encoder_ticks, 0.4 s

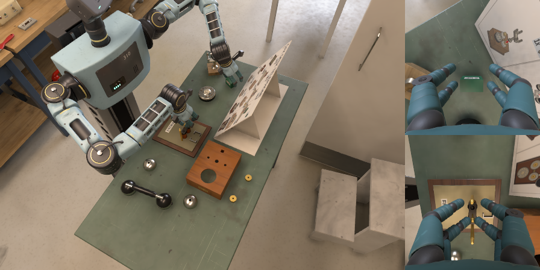R joints 79 17 -84 108 -97 83 -101, 355 66 959, -4 22 -97, 98 19 0, 27, tips 19 -22 131, 19 22 131, -19 11 128, -19 -11 128. L joints 49 95 -68 133 -120 82 26, 345 418 903, 10 32 -94, 95 -31 0, 57, tips 19 36 131, 19 -36 131, -19 -36 131, -19 36 131. Torso joints 709. Base. Camera 877 -399 1953, -36 39 -85, 78 62 -5
2946,2236,1093,3278,945,2995,904,27,19,-22,131,19,22,131,-19,11,128,-19,-11,128,2607,3124,1269,3556,688,2981,2344,57,19,36,131,19,-36,131,-19,-36,131,-19,36,131,709,0,0,2048

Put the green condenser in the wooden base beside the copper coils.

2942,2238,1089,3278,939,2990,902,28,19,-22,132,19,22,131,-19,3,125,-19,-2,124,2599,3119,1262,3551,675,2971,2350,57,19,37,131,19,-37,131,-19,-36,131,-19,36,131,709,0,0,2048
